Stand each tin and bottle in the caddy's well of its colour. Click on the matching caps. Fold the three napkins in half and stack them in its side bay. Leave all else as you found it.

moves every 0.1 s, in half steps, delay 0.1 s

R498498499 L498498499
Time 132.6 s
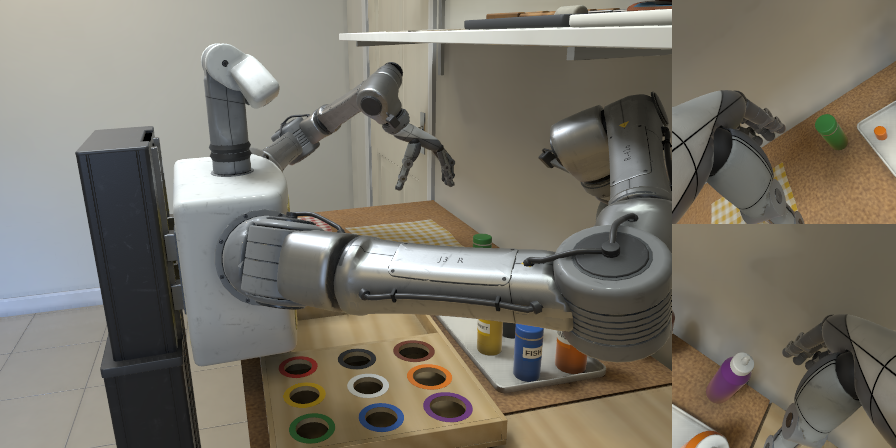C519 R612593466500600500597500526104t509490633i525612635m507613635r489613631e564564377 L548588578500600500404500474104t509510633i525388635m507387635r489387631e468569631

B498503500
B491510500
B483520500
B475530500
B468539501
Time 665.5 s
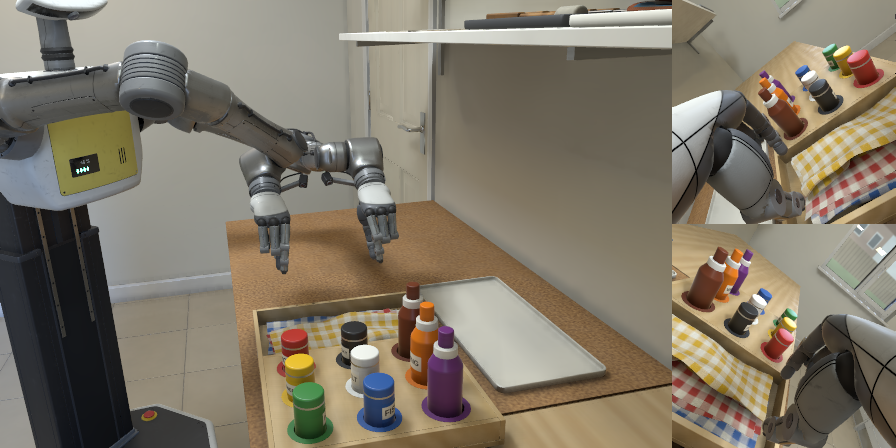C519 R470608511505596473519473406030t513519634i516582635m507547580r489543571e425517490 L516608520505596473481527594029t513481634i516418636m507453580r489457571e469577635

hold
R497502497 L496500495
R498506492502500499500t500501500i500499500 L497506490502500499500t500499500i500501500
R499512488504500501500 L500510487504500501500
R499516484506500500500t500502500i500498500 L502512485506500500500t500498500
R501518481506500500500t500505500i500497500m500500499 L501516481508500500500i500501500
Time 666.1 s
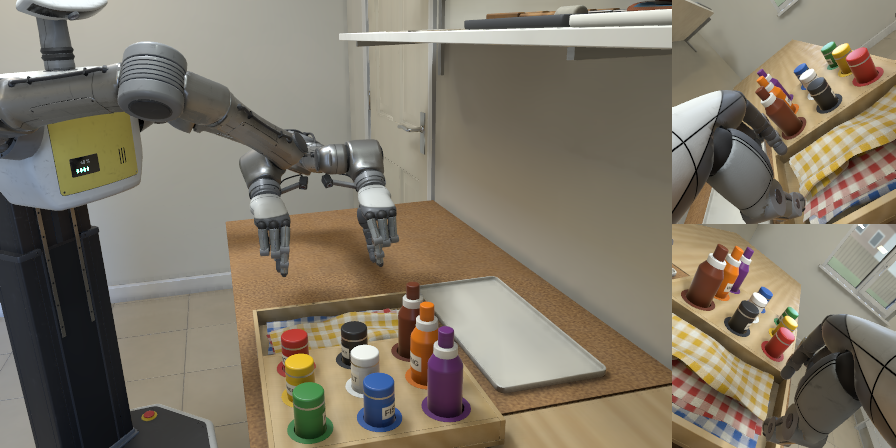C519 R470610510505597475519474405029t513519634i516582635m507547580r489543571e424518488 L516610519505597475481526595029t513480634i516418636m507453580r489457571e470578632

R500520479509500502500t501510499i501492499m500500497r500501498 L500520477509500502500t501498500i500502500
R501524477511500501500t500501500i500499500m499500500r500500501 L501522475509500502500t500496499i500505499r500500499
R500526473511500501500t500505499i500494499m500500499r500500499 L500524473511500501500t501491498i501510498m500500498r500499498
R500528473511500501500t499497500i499501500m500500502r500500501 L500526471511500501500t500499500i500501500m500501500r500499500
R500528473511500501500t500500501i499500500 L502526470511500501500t500495500i500505500m500500499r500500499
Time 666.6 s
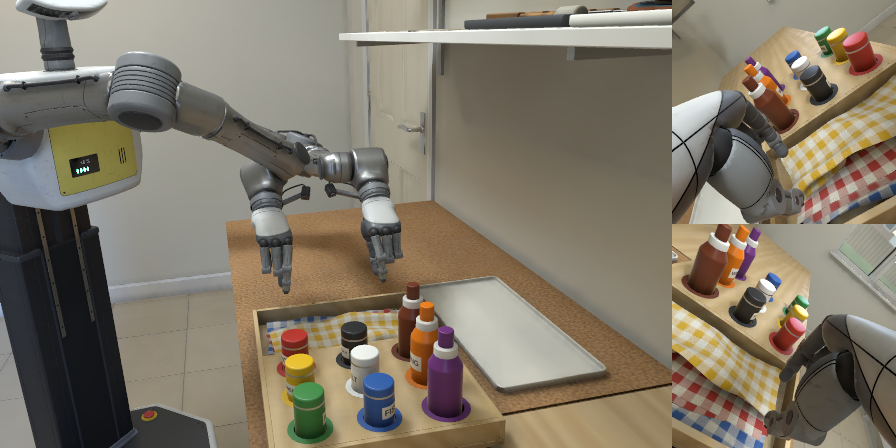C519 R471616504504598482519482404021t514525634i517577635m506547579r489543571e423522482 L517616513503598482481518597021t514475633i517424635m507453579r489457570e471577624

R503528474511500501500t500502500i500499500m500500501 L502526472511500501500t499503501i499498501m500500502r500500501
R501528477511500503500t501508499i501493499m500500498r500500498 L500526473511500501500t500498500i500503500m500500501
R500528479511500503500t500501500i500498501m500500501r500500501 L500526477511500501500t501490498i501510498m500500498r500500498
R501528481511500501500t500504499i500497500m500500501r500500501 L501526481510500499500t500497500i500503500m500499500r500500501
R500526485t499496501i499502501 L498526486t499503501i499497501m500500501
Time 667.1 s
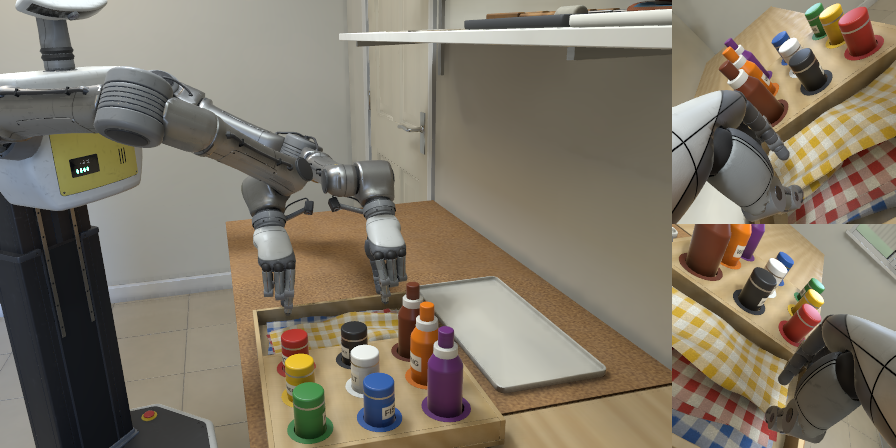C519 R472624498501600492519492402014t515530634i517573635m507547579r489544570e420527474 L518624506501600492481508598015t515471634i517428635m507453579r489456570e471576612

R500522492 L498522492502498499500t499506501
R497520497 L496518495
R498516499t500499500i500501500 L499516498
R498514499 L498516499
R498514499 L498514499
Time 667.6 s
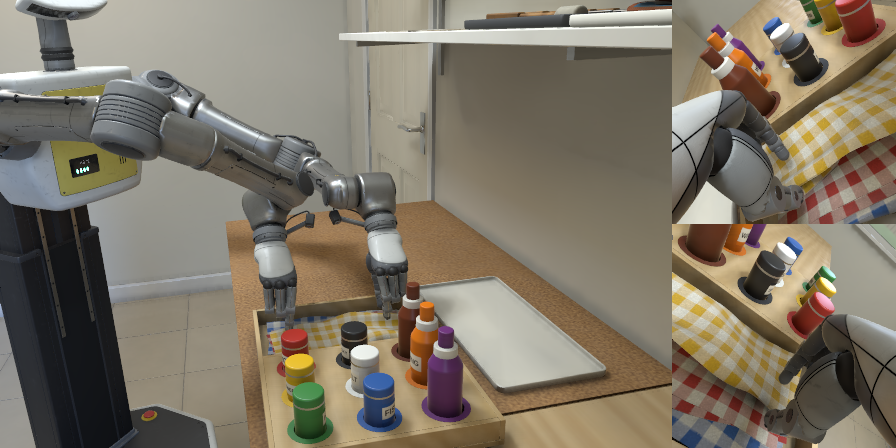C519 R472631496501600495519494402019t515526635i516575636m507547580r489544571e420531473 L518630504501600495480505598018t515473634i516425636m507453580r489456572e470578607

R498514499 L498512499
R498512499 L498512501
R498510499 L496510501
R498508501 L496506501
L496502499
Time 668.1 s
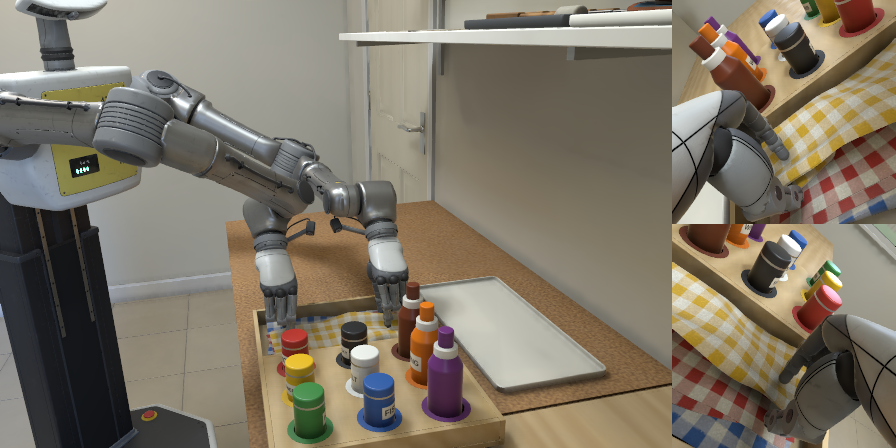C519 R472634496501600495519495402019t515526634i516575636m507547580r489544571e420534473 L518634504501600495480505598018t515473634i516425636m507453580r489456572e469579606

hold
hold
hold
Rt501503500i500497500 L499496502t500498500i500503499
Rt500506499i500494499m500500499 Lt500495500i500506499r500500499
R496498501t501502500i500498500m500501500 L497496503t501485497i502515496m500500497r500500497
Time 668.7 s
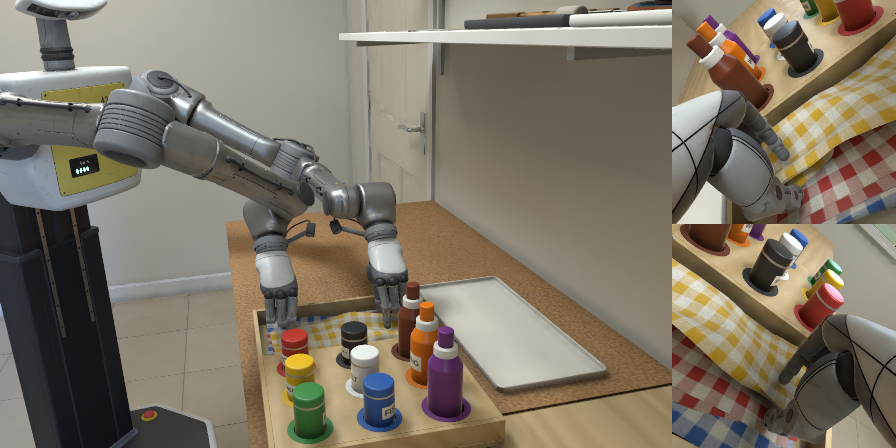C519 R472635496501600495519494402016t515528634i517574636m507547580r489544571e420534474 L518634504501600495480505598016t515473634i516427635m507453580r489456572e469580606

Rt501503500i500496500m500500501 L497494503t500499500i500501500m500499500r500501500
Rt501503500i500496500m500500501 Lt500499501i499501501m500500501r500500501
R498498501i500494500 L496496501t500498500i500501500m500500501r500500501
R499498502t500504500i500495500 L496498501t502482494i503517494m500500497r500499497
Ri500495500 L497498503t502477492i504521492m500500496r500500497
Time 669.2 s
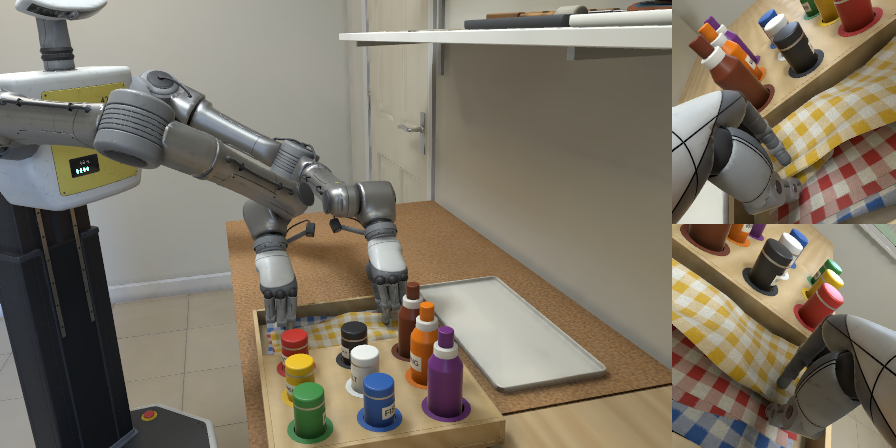C519 R472635496501600495519494402008t516533634i517567636m507547581r489544571e420534474 L518634504501600495480505598004t516464633i517435634m507453580r489457571e469579607

Rt500503500i500496500 L497498503t499503502i499495503m500500501r500500501
R496498501t500504500 L497498503t499502501i499496502
Rt500504499i501495498 Lt500489496i501509496m500500499r500500499
Rt501516495i503483494m500500497r500500497 Lt503474489i505525488r500500497
Rt503526489i505473487 Lt502475489i504524489m500500496
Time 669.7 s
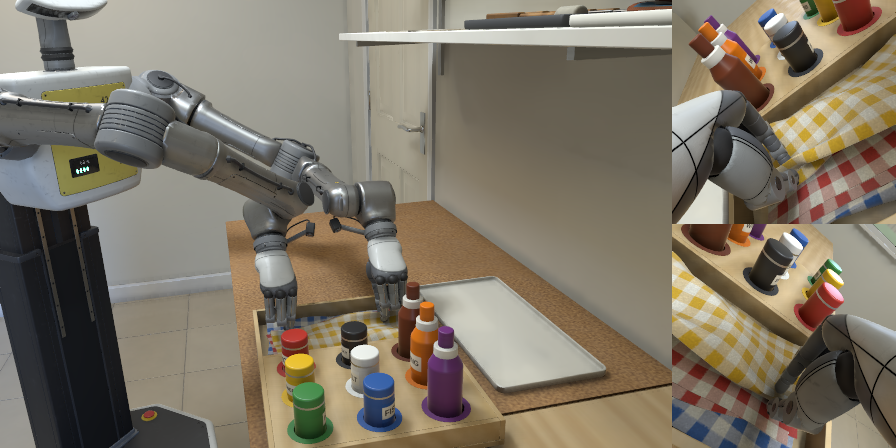C519 R472635497501600495519494402000t517539634i518560635m507547581r489544571e420534474 L518634505501600495480505598000t517457632i518441633m507453578r489456569e469580608

Rt503527488i505474487m500500496r500500497 Lt502475489m500500497r500500497
Rt503527488m500500497r500500497 Lt503475489m500500497r500500497
Rt503528487m500500497r500500497 Lt503474488i505525488m500500497r500500497
Rt503527487i504480488m500500497r500500497 Lt503474488m500500497r500499497
Rt503528487i504479488m500500497r500501497 Lt503473488m500500497r500499497
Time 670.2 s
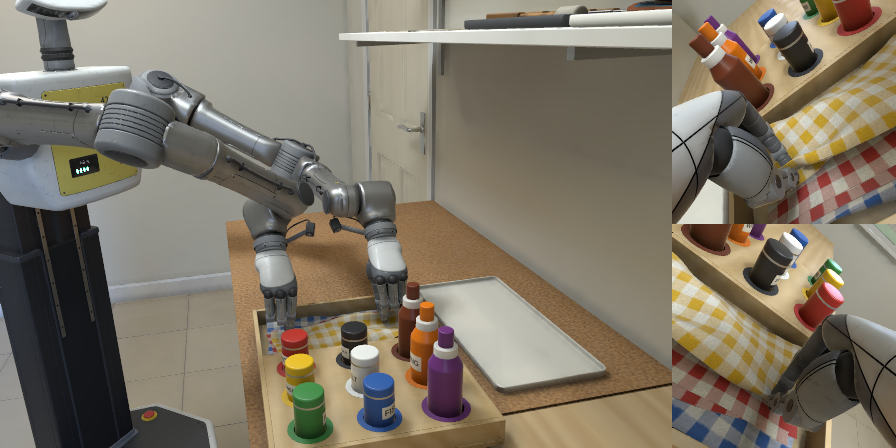C519 R472635497501600495519495402000t517542633i519551632m507547575r489544566e420534474 L518634505501600495480505598000t517457633i518441634m507453573r489456565e469580608

Rt499499501i498509503m500500506r500500506 Lt503472487i505526487m500500497r500499497
Rt500502501i498505503 Lt503472487m500500497r500499498
Rt501504501i499504503 Lt503472487m500499497
Ri500499501 Lt503472487r500499499
Rt501505500i501496499 Lt503472487r500499499
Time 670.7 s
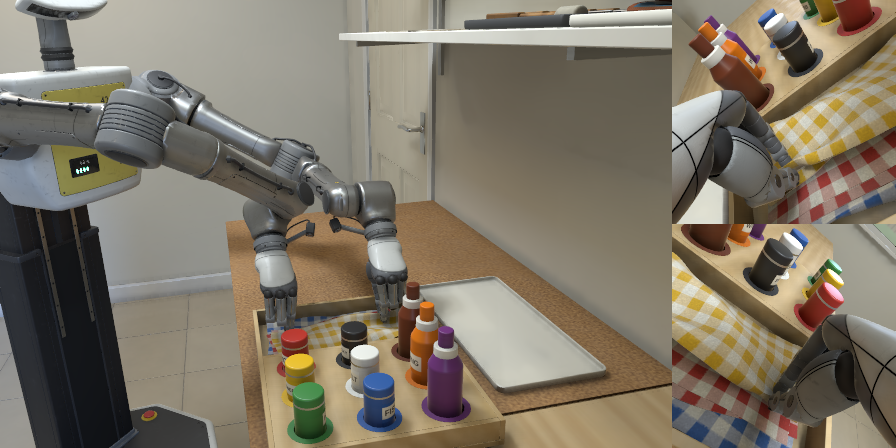C519 R472635497501600495519494402000t517543635i518557636m507547580r489544571e420534474 L518634505501600495480505598000t517457633i518442634m507452568r489455561e469580608

Rt501506500i501495499 Lt503472487i505527486
Rt501507500i501495499 Lt503471487
Lt503471487
Rt502514495i502488496m500500499r500500499 Lt503471487
Rt503527489i504475489m500500496r500500497 Lt503471486
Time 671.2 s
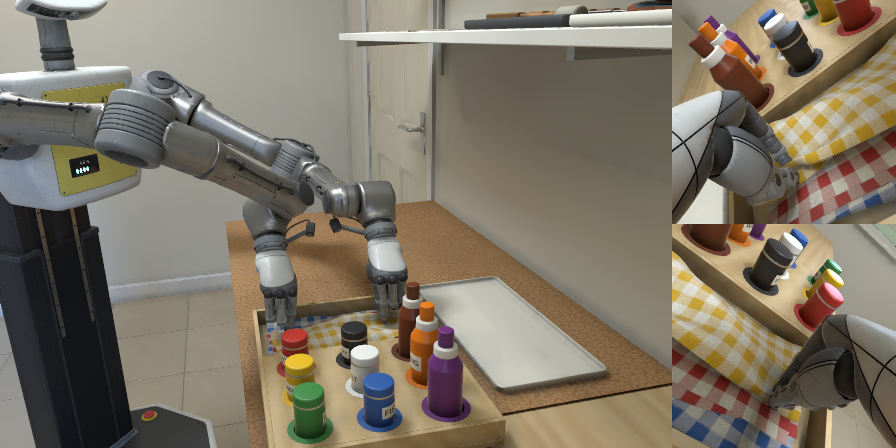C519 R472635497501600495519494402000t517545636i518557636m507547580r489544571e420534474 L518634505501600495480505598000t517457633i518441634m507452568r489454560e469580608

Rt505537481i507465481 Lt503471486
Rt504536482m500500496r500500497 Lt503471486
Rt505536482m500500497r500500497 Lt503471486
Rt504535483m500500497r500500497 Lt503471486
Rt504535483m500500497r500500497 Lt503471486
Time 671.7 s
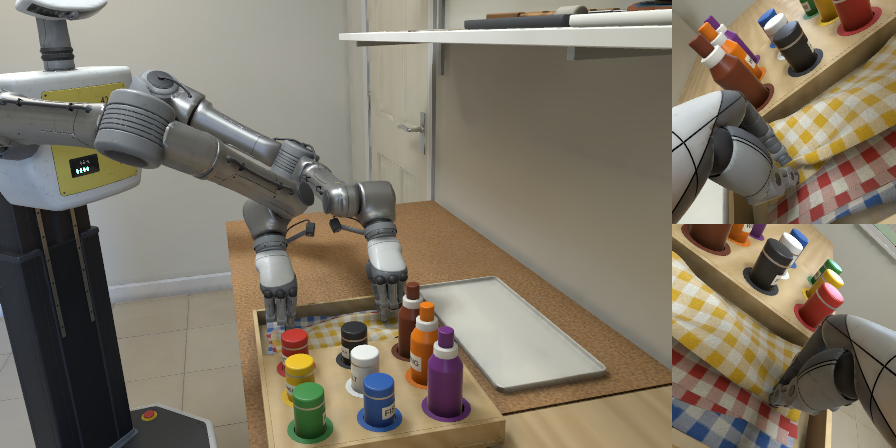C519 R472635497501600495519494402000t518547635i518556636m507547575r489544567e420534474 L518634505501600495480505598000t517456633i518441634m507452568r489454560e469580608

Rt505536483m500500497r500501497 Lt503471486
Rt505536483m500500497r500501497 Lt503471486
Rt505536483i507466482m500500497r500501497 Lt503471486
Rt505536483m500500497r500501497 Lt503471486
Rt505536483m500501498 Lt503471486
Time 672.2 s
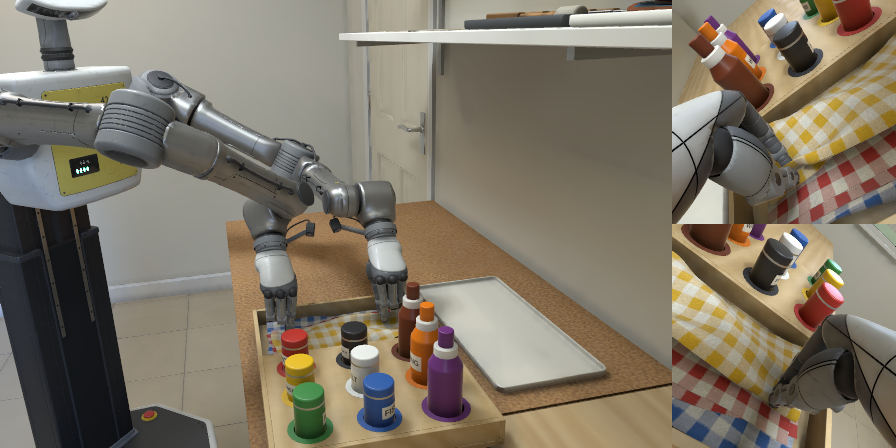C519 R472635497501600495519494402000t518547635i518556636m507547570r489545562e420534474 L518634505501600495480505598000t517456633i518441634m507452568r489454560e469580608

Rt505536482m500501498r500501499 Lt503471486
Rt505536482m500501499 Lt503471486
Rt505536482 Lt503471486
Rt505535483 Lt503471486
Rt504535483 Lt503471486
Rt504535483 Lt503471486
Rt505535483 Lt503471486
Rt505535483 Lt503471486
Rt505535483 Lt503471486
Rt505535483 Lt503471486
Rt505535483 Lt503471486
Rt505535483 Lt503471486
Rt505535483 Lt503471486
Rt504535483 Lt503471486
Rt504535483 Lt503471486
Rt505535483 Lt503471486
Rt505535483 Lt503471486
Rt505535483 Lt503471486
Rt504535483 Lt503471486
Rt504535483 Lt503471486
Rt504535483 Lt503471486
Rt505535483 Lt503471486
Rt505535483 Lt503471486
Rt504535483 Lt503471486
Rt504535483 Lt503471486
Rt504535483 Lt503471486
Rt504535483 Lt503471486
Rt504535483 Lt503471486
Rt504535483 Lt503471486
Rt504535483 Lt503471486
Rt504535483 Lt503471486
Rt504535483 Lt503471486
Rt504535483 Lt503471486
Rt504532485i506468484m500500501 Lt503473487i505526487m500500501
R497498503t502519492i504481492m500499505r500499504 L497496503t501485494i502516494m500499503r500501504
R495496506t500502498i500499499m500499506r500497507 L495494506t499500499i500501499m500503507r500503507
R497494509t499495499i499507501m500498509r500497508 L496492507t499508501i499493501m499502510r500502507
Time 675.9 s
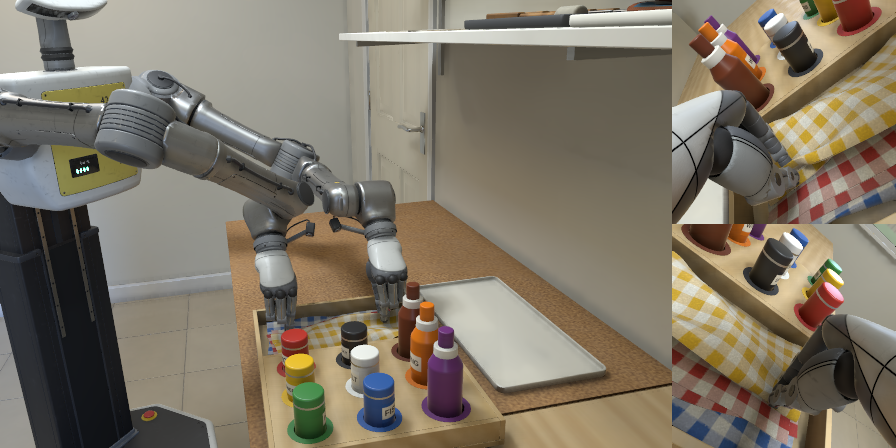C519 R472635497501600495519494402000t518546635i518556636m507548571r489545563e420534474 L518634505501600495480505598000t517457633i518441635m507451570r489455562e469580608

R497492509i499504500m500499508r500499507 L496492507t499506501i499494501r500501506
R495492512498500501500i500502500m500500506 L497492509498500499500t499509501i499491501m500499505r500500505
R495490512496500499500 L496492514496500499500
R496488514496500499500t500497500i500502500 L492492517496500499500
R494486514496500499500 L493492519496500499500
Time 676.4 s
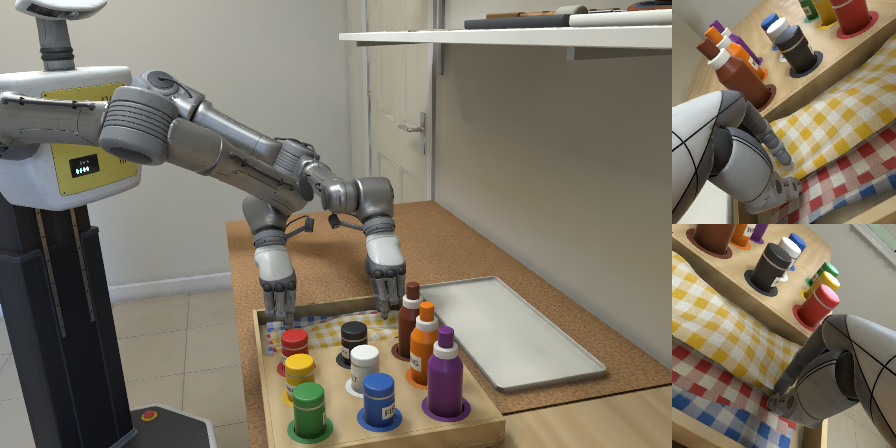C519 R471633500501600492519492402000t517541634i517561636m507547580r489544571e421533477 L517632508502600492480508598008t516467634i517432635m507453580r489456571e469580613

R494486516496500499500t499495500i499504500 L494490521496500499500
R494488516496500499500t500498500i500501500 L494492521496500499500
R493488519496500499500t499496500i499504500 L492492521496500499500
R493486519496500499500t500499500i500502500 L494490521496500499500
R493484519496500499500t499496500i499505500 L493488519496500499500
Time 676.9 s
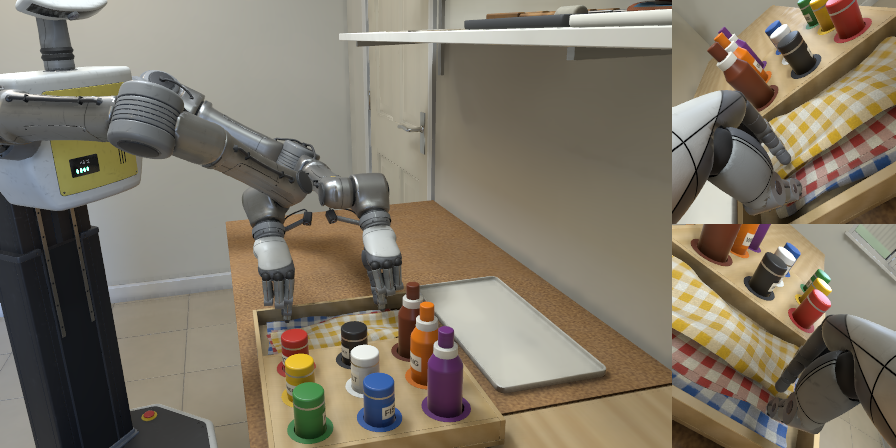C519 R470630504502599489519488403004t516536634i517564636m507547580r489544571e423532480 L517630513503599489480512597009t516467634i517432635m507453580r489456572e469582619

R494484516496500499500t500499500i500501500 L494482516496500499500t500502500i500498500
R496482514496500499500t499496500i499504500 L494476514496502499500
R495474512496500499500t500499500i500501500 L494472514496502499500t499503500i499496500
R495466512495500497500t500496500i500505500 L493466512496500499500t499503500i499496500
R495462512495500497500t500499500i500501500 L495462512496500499500t499503500
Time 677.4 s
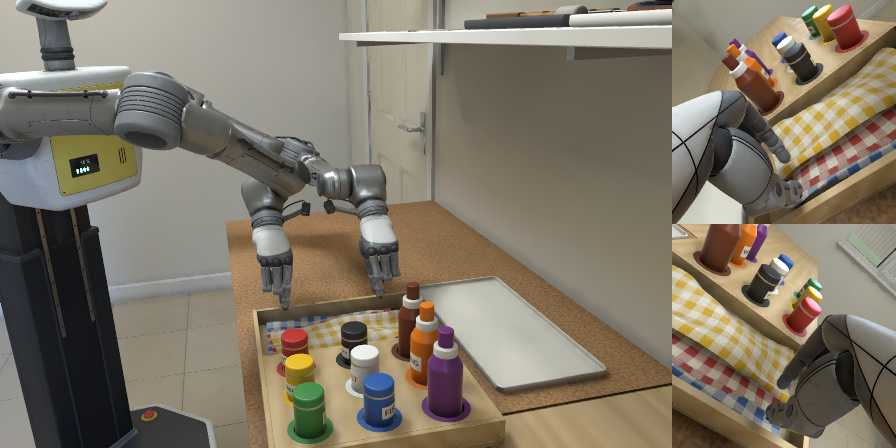C519 R470625508503599484519484403009t516533634i516568636m507547580r489544571e424529484 L516625518504599484481516597013t515470634i516429635m507453580r489456572e468582626

R493458512496500499500t500496500i500504500 L495456512496500499500t499504500i500496500
R495456512496500499500t500499500i500501500 L495454512496500501500i500498500
R495454510494500500500t499496500i499505500 L495454510496500501500t499505500i500495500
R497458509t500499500i500501500 L497456509496500499500t500502500i500498500
R497462509496500499500t500496500i500504500 L494460508496500499500t499505500i500495500
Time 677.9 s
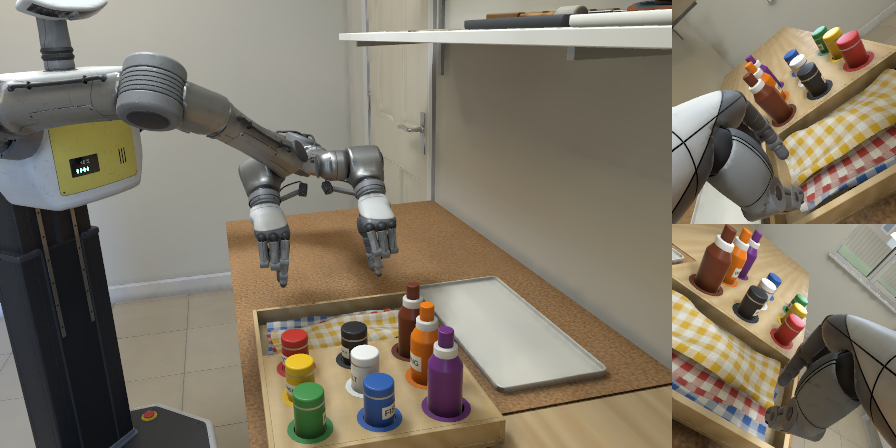C519 R469614511504598480519479404015t515529634i516573636m507547580r489544571e424522487 L515614520504598480481520596021t514475634i516423635m507453580r489456572e469578632

R496464507496500499500t500499500i500501500 L496466507496500499500t500502500i500498500
R496470507496500499500t499496500i499504500 L495470506496500499500t499505500i500495500
R495476506496500499500t500499500i500501500 L495476506496500499500t500502500i500498500
R497484503t500496500i500504500 L497482503t499505500i500495500
R496490501t499494500i500507500 L498490501t499504500i500496500
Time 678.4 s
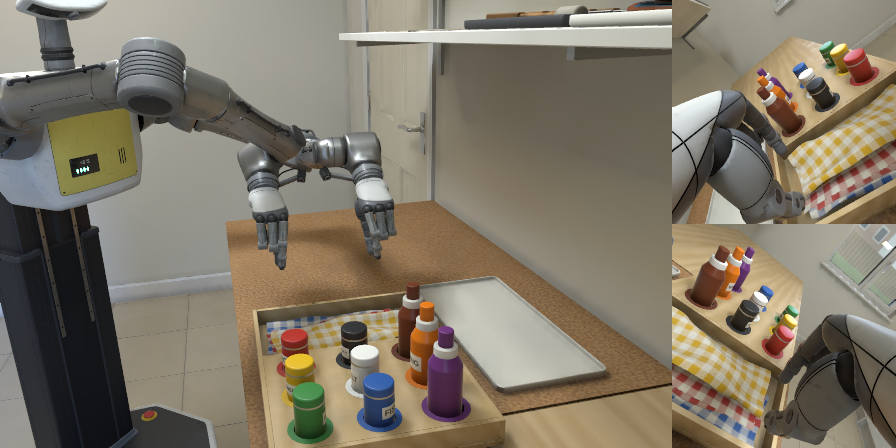C519 R469606513505597476519476405020t514525634i516576636m507547580r489544571e424516489 L515606522505597476481524595028t514480634i516418635m507453580r489456572e470576635

R498494499t499491500i500510500 L498494499
hold
hold
hold
R494496502t500499500 L495496506t500501500i500499500
R492494507500498500500 L493494511500498500500
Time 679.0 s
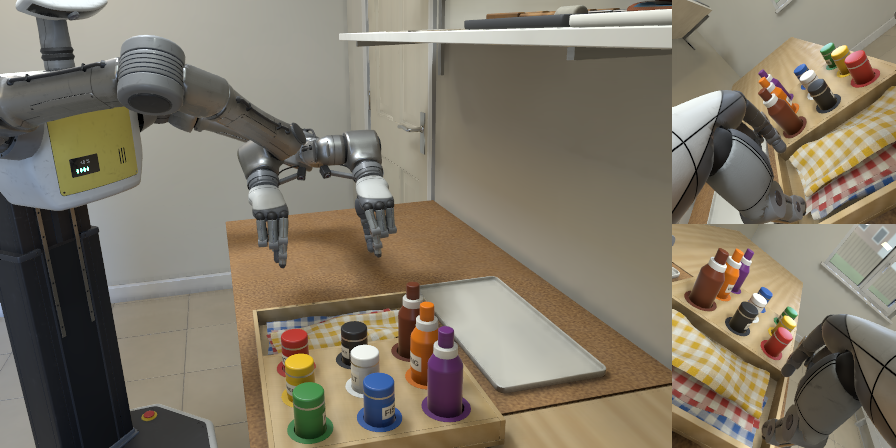C519 R469605513505597476519476405034t513517634i516586636m507547580r489544571e424515489 L515605522505597476481524595034t513484634i516415635m507453580r489456572e470576636

R489490512500496500500t500497500i500502500 L492490517500496500500t500503500i500498500
R487488514500496500500t500499500i500501500 L490486522500496500500t500502500
R484486517500494500500t500496500i500504500e500482515 L488484531500494500500t499504500i500496500
R481484520500492500500t500498500i500502500e499468523 L487484535500492500500t500502500i500498500
R480480525500492500500t499495500i500505500e499470523 L485482540500492500500t499504500i500496500
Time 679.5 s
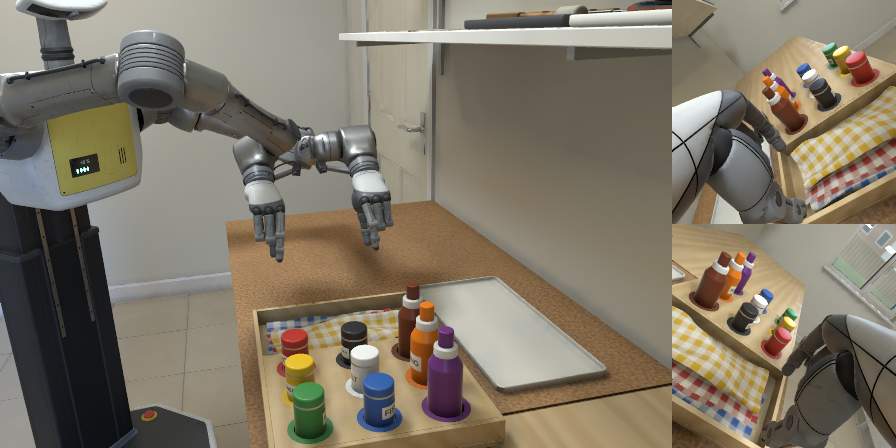C519 R466603516505597476523476406037t513514634i516588636m507547580r489544571e424513491 L513603528506597477478524594038t513486634i516412635m507453580r489456572e469576641

R479480527500492500500t500498500i500502500 L484480544500492500500t500502500i500498500
R477480528500492500500t499495500i500505500 L483478547500490500500t499505500i500495500
R477478528500490500500 L483478547500490500500t500502500i500498500
R479478529500490500500t499494500i500506500 L483478549500492500500t499505499i500495500
R479480527500490500500 L483480547500492500500t500503499i500497500
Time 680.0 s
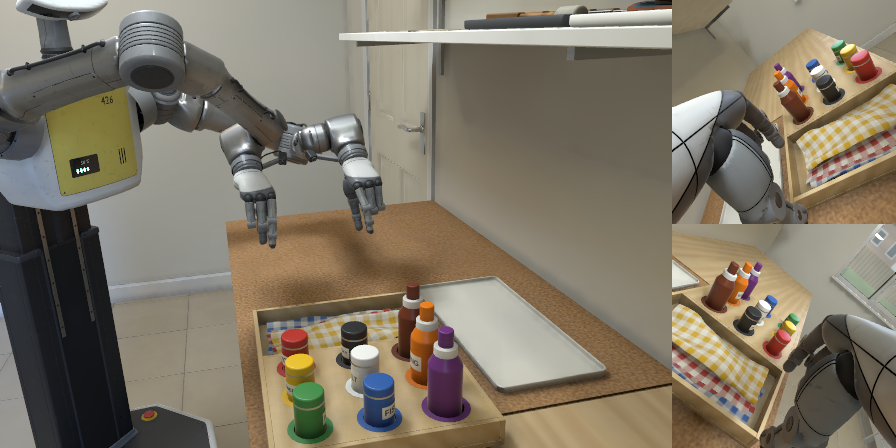C519 R462598524508597477530475408046t512508634i516594636m507547580r489544571e423506496 L510598539508597477470525592046t512492634i516407635m507453580r489456572e465575653

R480482525501492502500t499494499i500506499 L485482542500492500500t499505500i500495500
R483484522501494502500 L487484535502492501500t500501500i500499500
R486486517500494500500t499495500i500504500 L488486529502494501500t499504500i500496500
R489488512t500499500i500501500 L490488522500496500500t500501500i500499500
R490492509500496500500t500498500i500502500 L491490517500498500500t499505500i500495500
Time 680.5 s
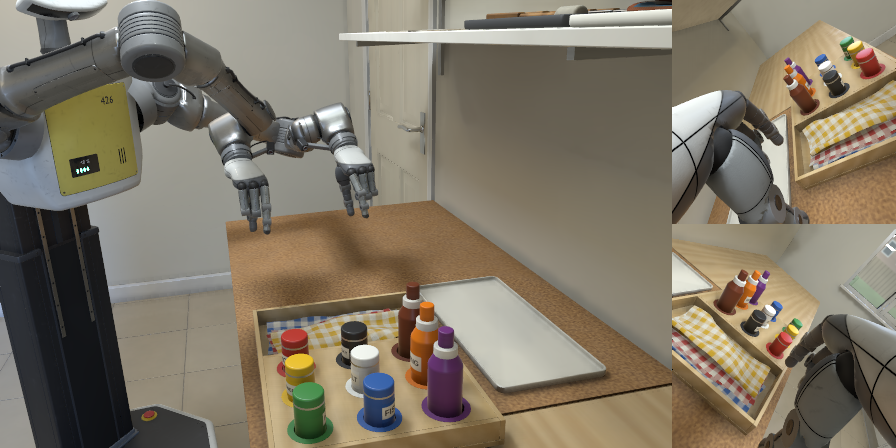C519 R458594530509597477537476410057t510501634i516602635m507547580r489544571e423502499 L507594550509597478463524590053t511496634i516402635m507453580r489456572e461572663

R492494507 L493492512500498500500t499504500i500496500
hold
hold
L498498499
hold
